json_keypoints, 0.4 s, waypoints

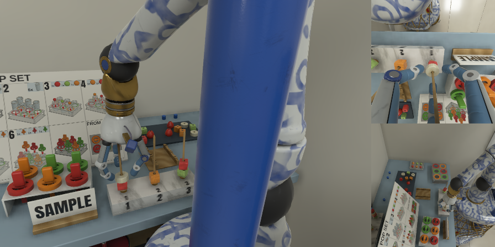R 330 158 100, 7 3 -100, 49 87 6, 43, tips 0 -30 147, 25 15 147, -25 14 147. Base. Camera -178 248 438, 82 -41 -40, -43 -90 5
{"arm": {"points": [322.3, 154.5, 219.3, 314.9, 130.6, 97.8, 345.4, 185.1, 101.4], "thumb": [0.0, -29.5, 147.0], "index": [25.3, 14.5, 146.8], "middle": [-25.4, 14.3, 146.7]}, "base": [0.0, 0.0, 0.000]}

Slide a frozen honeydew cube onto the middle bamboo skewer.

{"arm": {"points": [321.6, 154.0, 238.1, 313.8, 129.4, 116.6, 345.1, 185.4, 120.2], "thumb": [0.0, -30.3, 146.9], "index": [25.4, 14.8, 146.8], "middle": [-25.6, 14.6, 146.6]}}
